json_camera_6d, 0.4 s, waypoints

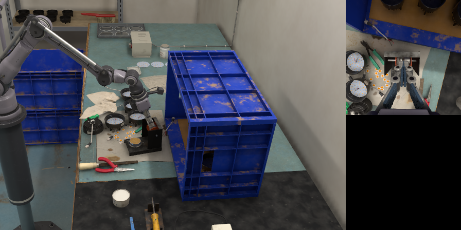R -93 33 1670, 26 74 62, 32 54 -78, 0. Camera 1086, 6 -83 -55
{"arm": {"position": [-0.093, 0.033, 1.670], "rotation": [0.910, -0.404, 0.095, 0.321, 0.540, -0.778], "gripper": 0.000}}

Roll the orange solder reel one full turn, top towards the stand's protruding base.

{"arm": {"position": [-0.093, 0.040, 1.676], "rotation": [0.909, -0.406, 0.094, 0.321, 0.540, -0.778], "gripper": 0.000}}
